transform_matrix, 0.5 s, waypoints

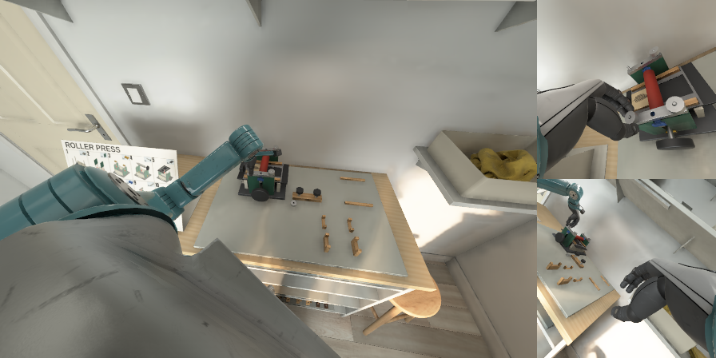R 450 -295 1164, 27 38 -88, 51 72 47, 40, tips 15 19 125, 24 74 126, 6 74 125. L 409 420 1037, 0 0 -100, -55 -84 0, 23, tips 14 -28 124, 24 -66 125, 6 -66 125. Base. Head 41 47. Camera 90 52 1502, 52 45 -73, 66 -76 0
right matrix: -0.819 0.508 0.268 0.450 0.574 0.724 0.382 -0.295 0.000 0.467 -0.884 1.164; gripper: 0.040; thumb: 0.015 0.019 0.125; index: 0.024 0.074 0.126; middle: 0.006 0.074 0.125
left matrix: 0.835 -0.550 0.001 0.409 -0.550 -0.835 -0.004 0.420 0.004 0.003 -1.000 1.037; gripper: 0.023; thumb: 0.014 -0.028 0.124; index: 0.024 -0.066 0.125; middle: 0.006 -0.066 0.125
base: 0.000 0.000 0.000
head: 0.714 0.821

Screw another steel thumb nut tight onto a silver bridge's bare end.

right matrix: -0.818 0.509 0.268 0.450 0.575 0.723 0.382 -0.296 0.001 0.467 -0.884 1.164
left matrix: 0.792 -0.611 0.001 0.409 -0.611 -0.792 -0.004 0.420 0.003 0.003 -1.000 1.037; gripper: 0.002; thumb: 0.017 -0.049 0.118; index: 0.022 -0.054 0.122; middle: 0.006 -0.055 0.122
base: 0.000 0.000 -0.001
head: 0.712 0.821
